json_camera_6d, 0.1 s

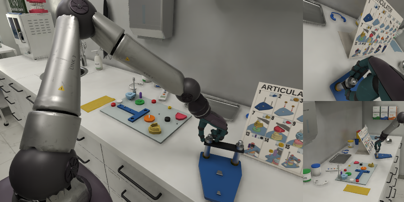R 214 137 671, -2 88 48, 99 -5 13, 34, tips 15 22 124, 24 72 125, 6 72 125, -10 40 66, -22 39 59. Base. Camera 549, -1 -88 -48
{"arm": {"position": [0.214, 0.137, 0.671], "rotation": [-0.143, -0.474, 0.869, 0.990, -0.053, 0.134], "gripper": 0.034, "thumb": [0.015, 0.022, 0.124], "index": [0.024, 0.072, 0.125], "middle": [0.006, 0.072, 0.125], "ring": [-0.010, 0.040, 0.066], "little": [-0.022, 0.039, 0.059]}, "base": [0.000, 0.000, 0.000]}

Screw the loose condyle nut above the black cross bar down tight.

{"arm": {"position": [0.215, 0.132, 0.669], "rotation": [-0.533, -0.399, 0.746, 0.846, -0.248, 0.472], "gripper": 0.034, "thumb": [0.015, 0.022, 0.124], "index": [0.024, 0.072, 0.125], "middle": [0.006, 0.071, 0.125], "ring": [-0.010, 0.040, 0.067], "little": [-0.021, 0.039, 0.059]}, "base": [0.000, 0.000, 0.000]}
